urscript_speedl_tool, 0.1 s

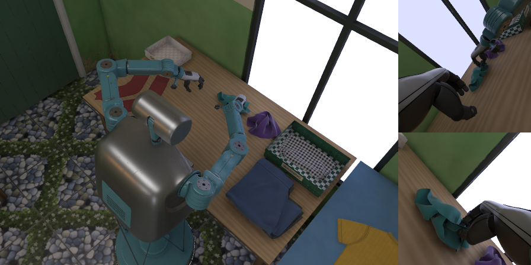R 263 1499 1236, 15 95 26, 47 -31 83, 0, tips 17 43 122, 21 57 125, 4 56 124. L 16 1395 1269, 17 98 5, -94 18 -30, 39, tips 15 -20 124, 21 -74 125, 4 -74 125. Base. Camera 1538, 2 82 58, 100 -3 0

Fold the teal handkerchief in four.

speedl(in_tool([-0.002, -0.005, -0.052, -0.04, 0.02, -0.07]), a=5) # right
rq_move(255) # right
set_thumb([0.000, 0.000, 0.000]) # right
set_index([0.000, 0.000, 0.000]) # right
set_middle([0.000, 0.000, 0.000]) # right
speedl(in_tool([0.000, 0.000, 0.000, 0.00, 0.00, 0.00]), a=5) # left
rq_move(151) # left
set_thumb([0.000, 0.000, 0.000]) # left
set_index([0.000, 0.000, 0.000]) # left
set_middle([0.000, 0.000, 0.000]) # left
set_base([0.000, 0.000, 0.00])
